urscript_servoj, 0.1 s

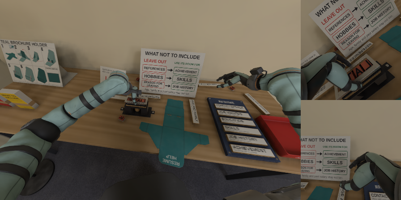R joints -1 65 32 117 92 -76 86, 469 -432 1038, 40 58 -71, 82 -57 -1, 27, tips 13 12 104, 13 66 106, 5 37 62. L joints 69 26 -50 91 75 -94 81, 543 -26 907, -16 -14 -98, -95 30 11, 30, tips 13 -11 104, 13 -69 105, 5 -38 53. Torso joints 223. Base. Camera 154 -18 1344, 64 -15 -75, -19 -98 3
servoj([-0.0089, 1.1366, 0.5622, 2.0454, 1.6109, -1.3284, 1.4957]) # right
rq_move(171) # right
set_thumb([0.013, 0.012, 0.104]) # right
set_index([0.013, 0.066, 0.106]) # right
set_middle([0.005, 0.037, 0.062]) # right
servoj([1.2061, 0.4608, -0.8684, 1.5894, 1.3004, -1.6365, 1.4165]) # left
rq_move(159) # left
set_thumb([0.013, -0.011, 0.104]) # left
set_index([0.013, -0.069, 0.105]) # left
set_middle([0.005, -0.038, 0.053]) # left
set_torso([0.223])
set_base([0.000, 0.000, 0.0000])

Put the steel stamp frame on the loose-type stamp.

rq_move(169) # right
set_index([0.013, 0.067, 0.105]) # right
servoj([1.1973, 0.4683, -0.8712, 1.6137, 1.2907, -1.6392, 1.4296]) # left
rq_move(207) # left
set_thumb([0.015, -0.034, 0.100]) # left
set_index([0.015, -0.046, 0.101]) # left
set_base([0.000, 0.000, -0.0001])
